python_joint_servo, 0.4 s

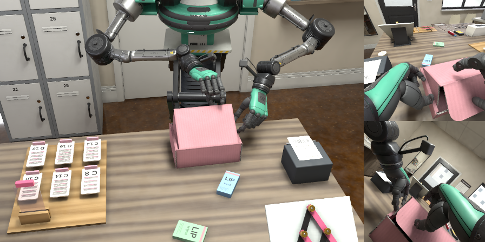R joints 52 36 -76 122 -13 -53 66, 473 62 161, 60 28 -75, 62 44 65, 36, tips 15 11 124, 15 81 126, 6 43 74, -10 40 66, -22 39 60. L joints 41 59 -54 115 40 -44 80, 510 135 92, 12 -57 -81, -98 -19 -1, 25, tips 19 -19 124, 15 -74 125, 6 -44 74, -10 -40 66, -22 -39 60. Torso joints 309. Base. Camera 1628 -26 937, -80 -2 -60, -3 100 0
right.servo_j([0.906, 0.627, -1.326, 2.134, -0.235, -0.932, 1.158])
right.gripper.move(0.036)
right.move_thumb(0.015, 0.011, 0.124)
right.move_index(0.015, 0.081, 0.126)
right.move_middle(0.006, 0.043, 0.074)
right.move_ring(-0.010, 0.040, 0.066)
right.move_little(-0.022, 0.039, 0.060)
left.servo_j([0.707, 1.036, -0.937, 2.007, 0.698, -0.772, 1.403])
left.gripper.move(0.025)
left.move_thumb(0.019, -0.019, 0.124)
left.move_index(0.015, -0.074, 0.125)
left.move_middle(0.006, -0.044, 0.074)
left.move_ring(-0.010, -0.040, 0.066)
left.move_little(-0.022, -0.039, 0.060)
torso.move(0.309)
base.move(0.000, 0.000, 0.000)

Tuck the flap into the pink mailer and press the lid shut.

right.servo_j([0.934, 0.595, -1.318, 2.049, -0.166, -0.892, 1.138])
right.gripper.move(0.035)
right.move_thumb(0.015, 0.012, 0.125)
right.move_middle(0.006, 0.043, 0.075)
right.move_little(-0.021, 0.039, 0.059)
left.servo_j([0.698, 1.022, -0.945, 1.995, 0.672, -0.770, 1.411])
left.move_thumb(0.013, -0.019, 0.124)
left.move_index(0.014, -0.075, 0.125)
left.move_little(-0.021, -0.039, 0.060)
